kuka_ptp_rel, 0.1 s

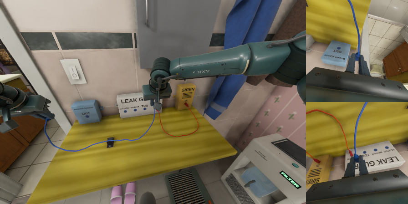R joints 119 19 -111 97 -91 65 -111, 532 -27 969, 47 8 -88, -17 98 0, 12. L joints 127 84 -114 116 -100 79 -137, 454 409 967, 48 8 -87, -18 98 0, 12. Torso joints 292. Base. Camera 118 -4 1241, 84 -4 -54, -4 -100 0

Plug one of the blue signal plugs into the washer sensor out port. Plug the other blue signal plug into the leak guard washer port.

R: PTP_REL {A1 -1.40, A2 -0.69, A3 -0.45, A4 -1.72, A5 -0.81, A6 -0.85, A7 -0.61}
R: GRIP(0.0)
L: PTP_REL {A1 -1.48, A2 -1.03, A3 -0.57, A4 -1.46, A5 -0.61, A6 -2.03, A7 -0.06}
L: GRIP(0.0)
